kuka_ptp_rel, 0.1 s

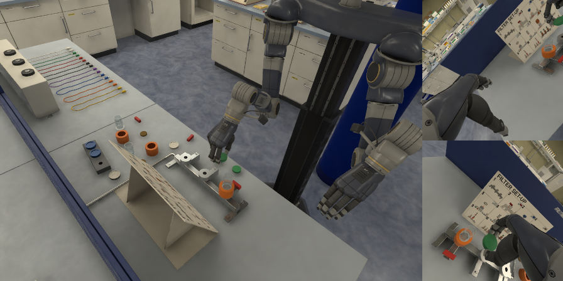R joints -39 25 25 102 -16 -88 4, 507 -80 221, -1 -1 -100, 100 7 -1, 35, tips 15 21 124, 24 71 125, 6 71 125, -10 43 56, -22 42 51. L joints 42 29 -17 115 33 -108 -21, 443 300 292, 0 0 -100, -96 28 0, 96, tips 15 12 123, 21 -106 124, 4 -106 125, -13 -107 122, -28 -104 102. Torso joints 765. Base. Camera 1007 328 895, -54 -50 -68, -71 70 4

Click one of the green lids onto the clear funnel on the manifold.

R: PTP_REL {A1 -0.45, A2 1.49, A3 -0.85, A4 -2.13, A5 -0.29, A6 0.52, A7 0.14}
R: GRIP(19.5)
